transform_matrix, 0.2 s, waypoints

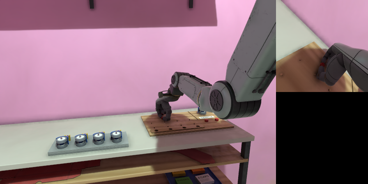R 176 -648 7, 1 -3 -100, 28 -96 3, 5, tips 22 38 129, 24 72 131, 8 52 86, -13 49 76. Base. Camera 385 254 378, -9 -97 -23, -99 10 -4
matrix: 0.961 0.276 0.008 0.176 0.277 -0.961 -0.026 -0.648 0.000 0.027 -1.000 0.007; gripper: 0.005; thumb: 0.022 0.038 0.129; index: 0.024 0.072 0.131; middle: 0.008 0.052 0.086; ring: -0.013 0.049 0.076
base: 0.000 0.000 0.000

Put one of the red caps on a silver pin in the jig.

matrix: 0.961 0.277 0.007 0.176 0.277 -0.961 -0.026 -0.648 0.000 0.027 -1.000 0.016; gripper: 0.003; thumb: 0.022 0.039 0.128; index: 0.024 0.070 0.130; middle: 0.008 0.052 0.084; ring: -0.013 0.049 0.075
